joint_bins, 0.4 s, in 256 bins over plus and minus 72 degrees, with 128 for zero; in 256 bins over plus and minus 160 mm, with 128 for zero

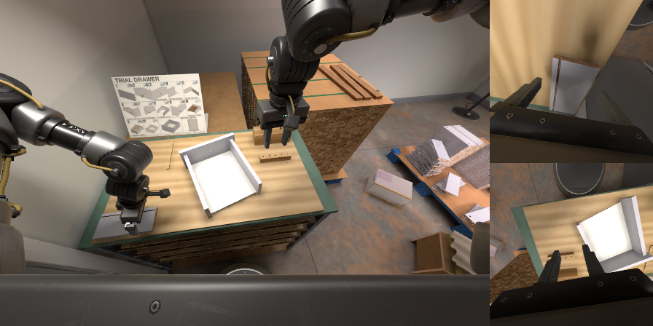R joints 125 13 -107 111 -69 29 -5, 455 -86 1187, 0 0 -100, -23 97 0, 42. L joints 101 36 -136 137 -75 -17 -74, 333 372 948, -4 33 -94, -99 -14 0, 108. Torso joints 826. Base. Head 0 52. Camera 125 0 1514, 61 0 -79, 0 -100 0

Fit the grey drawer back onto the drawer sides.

128 128 128 128 128 128 128 96 120 127 128 121 130 123 124 251 128 128 128 128 128 128
